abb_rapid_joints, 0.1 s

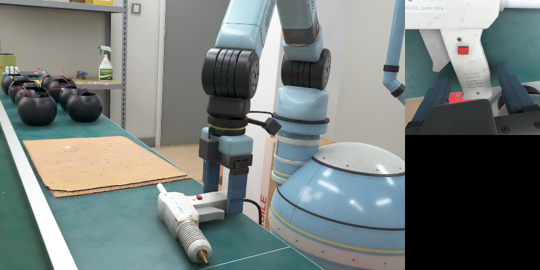R joints -79 46 5 90 -5 44 40, 250 718 26, -1 0 -100, 72 -69 0, 70. Camera 102 1416 316, 26 -94 -24, -96 -28 6
MoveAbsJ [-79.2,45.7,5.2,90.3,-4.9,44.3,40.3], vmax, fine, tool0;
g_MoveTo 70.0;

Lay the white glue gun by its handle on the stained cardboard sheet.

g_MoveTo 30.0;
